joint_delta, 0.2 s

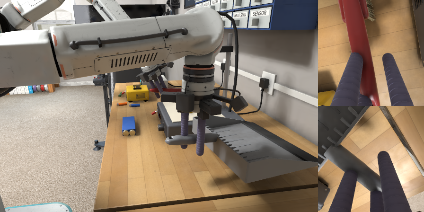R joints 79 45 108 61 38 117 146, 740 -417 94, -1 -1 -100, 16 -99 1, 34. L joints 125 3 24 88 -55 -32 70, 746 91 64, 41 0 -91, 0 -100 0, 34. Torso joints 763. Camera 597 -852 357, 13 93 -34, 99 -14 -1

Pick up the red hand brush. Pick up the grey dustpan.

R536504478492509516408491 L525493501518504503510490
